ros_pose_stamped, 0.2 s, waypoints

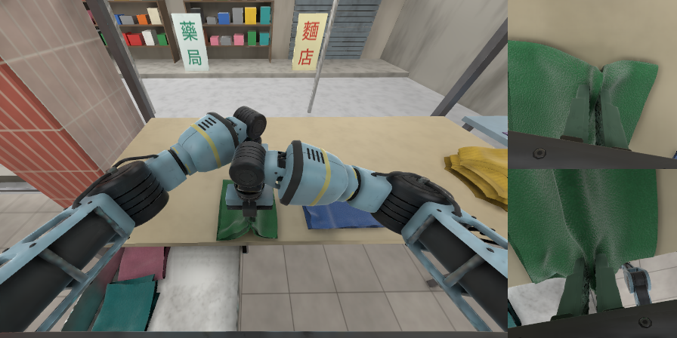R 446 10 871, 0 0 -100, -1 -100 0, 9. L 613 9 872, 2 -1 -100, 0 -100 1, 8. Base. Head 0 45. Camera 193 0 1318, 71 0 -71, 0 -100 0
right_pose: {position: {x: 0.4457, y: 0.0096, z: 0.8714}, orientation: {x: 1.000, y: -0.003, z: 0.000, w: 0.001}}
right_gripper: {position: 0.0086}
left_pose: {position: {x: 0.6133, y: 0.0094, z: 0.8715}, orientation: {x: 1.000, y: -0.002, z: 0.010, w: 0.005}}
left_gripper: {position: 0.0082}
base: {forward: 0.0000, left: 0.0000, turn_left: 0.000}
head: {pan: -0.001, tilt: 0.785}

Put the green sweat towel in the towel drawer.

right_pose: {position: {x: 0.4448, y: 0.0096, z: 0.8984}, orientation: {x: 1.000, y: -0.003, z: -0.001, w: 0.002}}
right_gripper: {position: 0.0049}
left_pose: {position: {x: 0.6124, y: 0.0104, z: 0.8985}, orientation: {x: 1.000, y: 0.002, z: 0.005, w: 0.005}}
left_gripper: {position: 0.0058}
head: {pan: -0.003, tilt: 0.785}
